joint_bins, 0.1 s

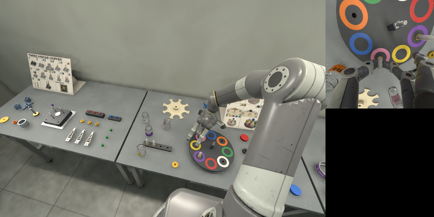R joints 13 39 22 109 -27 47 -145, 548 57 84, -9 6 -99, -85 51 11, 7, tips 0 -16 174, 30 97 176, 0 15 176, -30 97 176. Torso joints 748. Base. Camera 14 176 855, 64 17 -75, 25 -97 0

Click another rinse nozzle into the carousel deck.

128 128 128 128 128 128 128 0 128 128 128 128 128 128 128 128 128 128 128 128 128 128 128 128
